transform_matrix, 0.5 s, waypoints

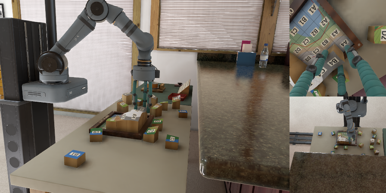R 508 14 71, 0 0 -100, 0 100 0, 52. Base. Camera 726 -951 361, -21 95 -23, 97 22 4
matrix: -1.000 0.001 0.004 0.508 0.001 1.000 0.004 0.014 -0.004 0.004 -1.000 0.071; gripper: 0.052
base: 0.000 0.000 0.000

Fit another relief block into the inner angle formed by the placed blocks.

matrix: -1.000 0.001 0.005 0.507 0.001 1.000 0.003 0.014 -0.005 0.003 -1.000 0.070; gripper: 0.067
